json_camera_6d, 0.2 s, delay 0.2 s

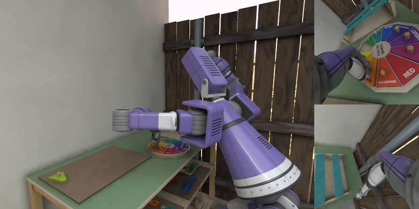R 351 -176 1405, 2 99 14, -21 -14 97, 96, tips 15 -12 123, 21 106 124, 4 106 125, -13 107 122. L -8 260 1141, -8 99 12, -22 10 -97, 8, tips 15 -34 124, 24 -56 125, 6 -57 125, -10 -41 63. Base. Camera 469, -2 -99 -14
{"right": {"position": [0.351, -0.176, 1.405], "rotation": [-0.977, 0.050, -0.208, -0.213, -0.136, 0.968], "gripper": 0.096, "thumb": [0.015, -0.012, 0.123], "index": [0.021, 0.106, 0.124], "middle": [0.004, 0.106, 0.125], "ring": [-0.013, 0.107, 0.122]}, "left": {"position": [-0.008, 0.260, 1.141], "rotation": [0.973, 0.108, -0.205, -0.216, 0.101, -0.971], "gripper": 0.008, "thumb": [0.015, -0.034, 0.124], "index": [0.024, -0.056, 0.125], "middle": [0.006, -0.057, 0.125], "ring": [-0.010, -0.041, 0.063]}, "base": [0.000, 0.000, 0.000]}

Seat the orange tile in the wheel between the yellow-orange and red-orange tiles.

{"right": {"position": [0.351, -0.176, 1.405], "rotation": [-0.977, 0.050, -0.208, -0.213, -0.137, 0.968], "gripper": 0.096, "thumb": [0.015, -0.012, 0.123], "index": [0.021, 0.106, 0.124], "middle": [0.004, 0.106, 0.125], "ring": [-0.013, 0.107, 0.122]}, "left": {"position": [-0.007, 0.267, 1.142], "rotation": [0.974, 0.057, -0.219, -0.225, 0.147, -0.963], "gripper": 0.005, "thumb": [0.016, -0.036, 0.124], "index": [0.024, -0.055, 0.125], "middle": [0.006, -0.056, 0.125], "ring": [-0.010, -0.041, 0.063]}, "base": [0.000, 0.000, 0.000]}
